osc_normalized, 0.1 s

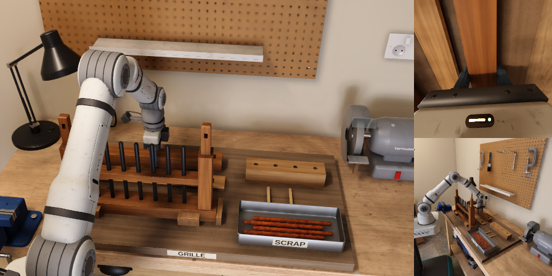R 648 64 50, 0 0 -100, 97 23 0, 50. Camera -455 -477 1001, 77 26 -58, 32 -95 1

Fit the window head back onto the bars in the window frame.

[-0.007, -0.003, 0.100, 0.000, 0.000, 0.000, 0.28]
